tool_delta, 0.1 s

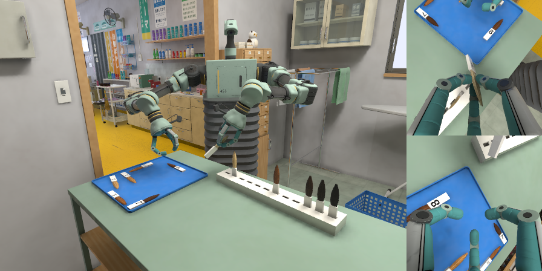R -143 368 982, 42 85 -32, -30 -20 -93, 44, tips 0 -30 133, 25 15 132, -26 15 133. L 62 329 966, -51 86 5, -35 -26 90, 6, tips 0 11 146, 10 -6 145, -9 -6 145. Base. Camera 487, -1 29 96, 100 3 0

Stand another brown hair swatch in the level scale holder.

R424514484506479523501t500500500i500500500m500500500 L500490493518473549494t500492496i494506496m507505496 B500500500
